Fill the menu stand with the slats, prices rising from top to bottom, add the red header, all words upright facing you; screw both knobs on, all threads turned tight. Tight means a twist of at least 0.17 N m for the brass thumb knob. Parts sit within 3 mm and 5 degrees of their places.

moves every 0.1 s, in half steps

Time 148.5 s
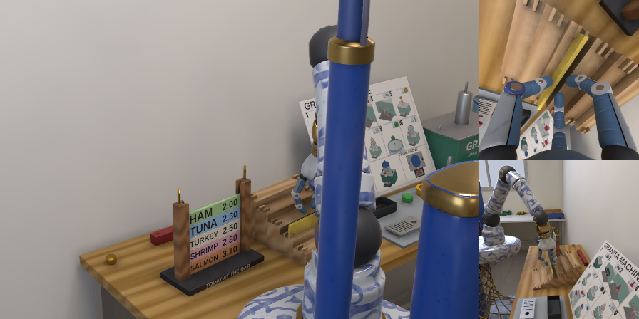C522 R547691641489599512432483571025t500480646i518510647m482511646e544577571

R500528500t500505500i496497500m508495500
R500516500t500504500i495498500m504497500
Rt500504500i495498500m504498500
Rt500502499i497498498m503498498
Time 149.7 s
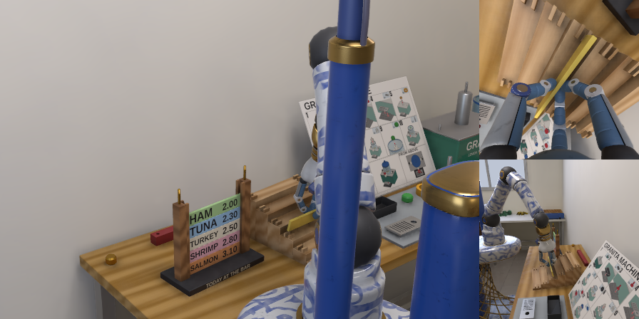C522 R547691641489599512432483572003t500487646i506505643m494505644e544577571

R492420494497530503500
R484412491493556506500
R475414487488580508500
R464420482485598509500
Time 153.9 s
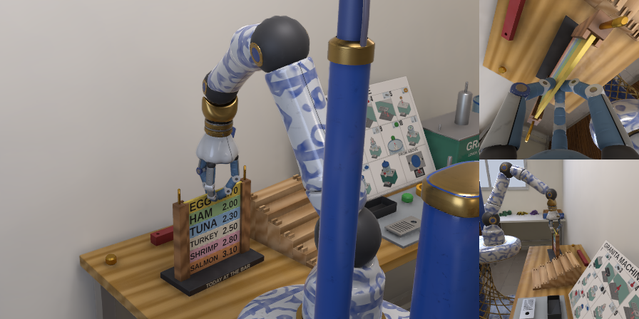C522 R489666608495600505568507427007t500485646i508506644m493506644e517566537

Rt500498500i502501500m498501500
R500498500t500495499i506503500m493503500
R500484500t500494500i507503502m492504501
R499468502t500498500m494502502
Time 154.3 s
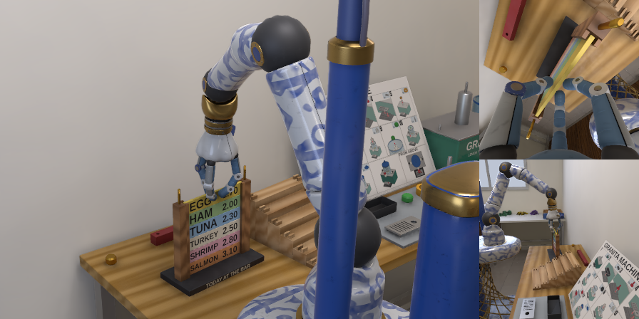C522 R488664608495600505568507427019t500480646i514509645m486509645e518566537

R495456511500494500500t500495501i508504503m492504502
R492456525500484500500t500490500i512506501m488506501
R483478545501462498500t500485500i515508501m485508501
R477506560503436497500t500488500
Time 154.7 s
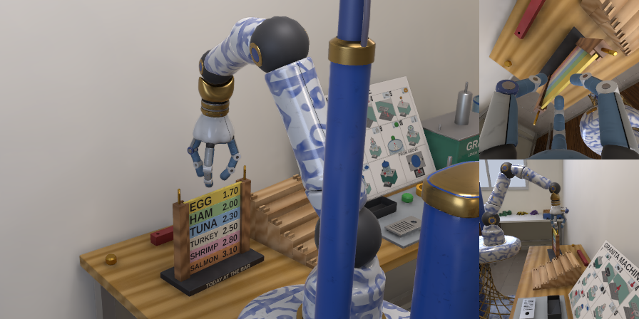C522 R486657615495600505582507443047t500468647i527516647m473516647e517566539

R474524565504412495500i507504500m493504500
R477532564504396495500
R478538562506388496500
R477542560506386496500
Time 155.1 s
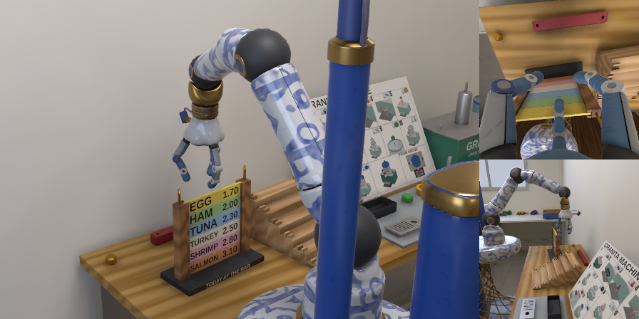C522 R480665629496600504598503518057t500463647i531518646m469518647e511574553

R478544556506386496500
R478546556505388498500
R479548554505388498500
R480550552506386496500
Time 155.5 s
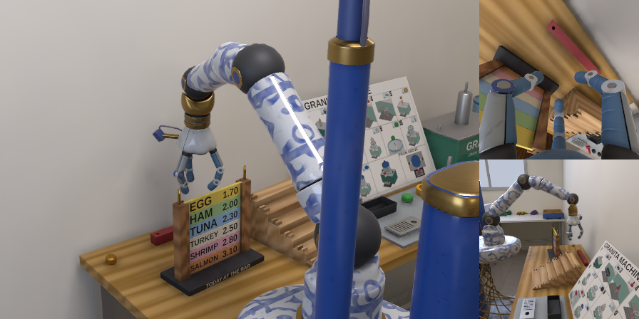C522 R476675641496600504552499586057t500463647i531518646m469518647e510584566

R481552550506386496500
R481554549505388498500
R483556545505390498500
R485560541506396496500
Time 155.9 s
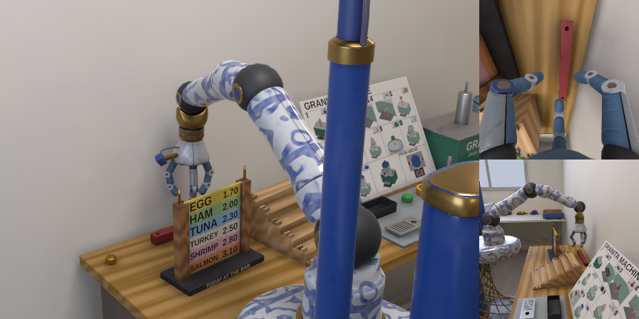C522 R472687651496600504471495596057t500463647i531518646m469518647e510597579

R487564536503414497500
R489564530503438499500
R494556519503466499500
R496546509503486499500
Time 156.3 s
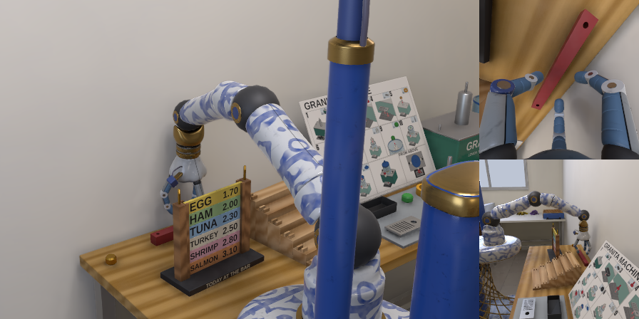C522 R470700656496600504437495577057t500463647i531518646m469518647e510610586

R498526504
R500508500
hold
hold
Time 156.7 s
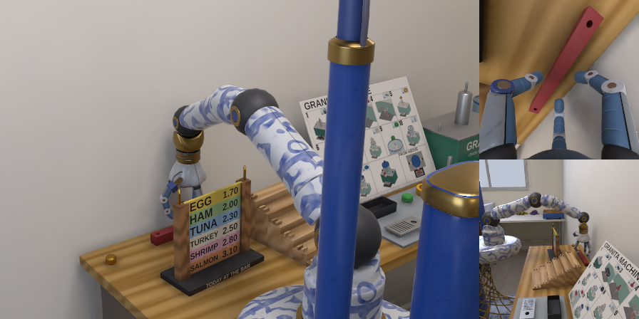C522 R470702657496600504436494577057t500463647i531518646m469518647e509611587

R500518500
R501534498t500503500i498499500m502499500
R501536498t500509500i493496500m507496500
R501528498t500512500i490494500m510494500
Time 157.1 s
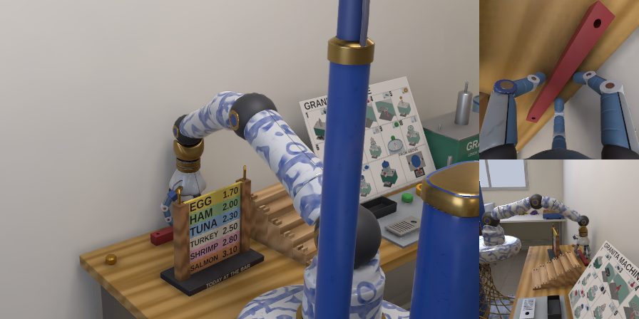C522 R470709656496600504436494577047t500469647i528516647m472516647e509614588

R500516500t500503499i496498499m504498499
Rt500508497i489494496m511494496
Rt500514494i483490492m517490492
Rt500517494i481489491m519489491
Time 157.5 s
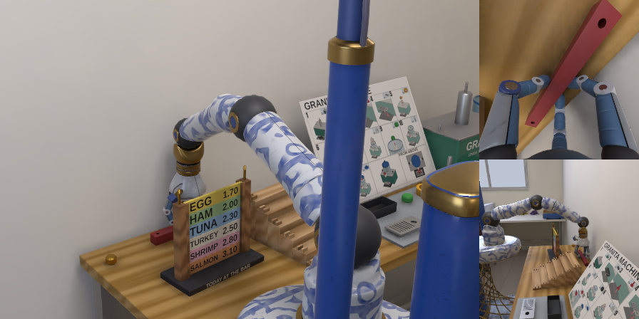C522 R470710656496600504436494577025t500475645i515511643m485511643e509615588

Ri487490494m513490494
Rt500517493i493490496m507490496
Rt500515494i493491495m508491495
Ri493492496m507492496
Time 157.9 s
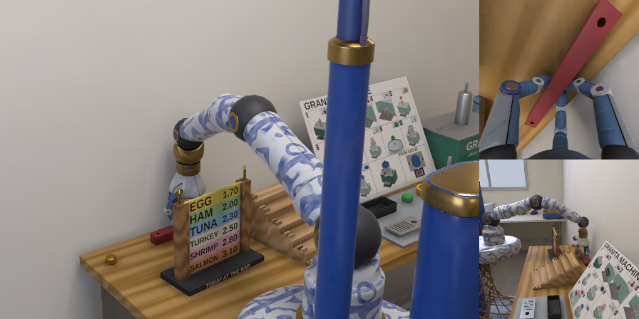C522 R470710656496600504436494577021t500475646i511511642m489511642e509615588

R500496500t500513495i496493497m505493497
R500482500t500512496m503493498
R500460500t500511496i498494498m501494498
R502430496500502500500t500510497i500495499m500495499
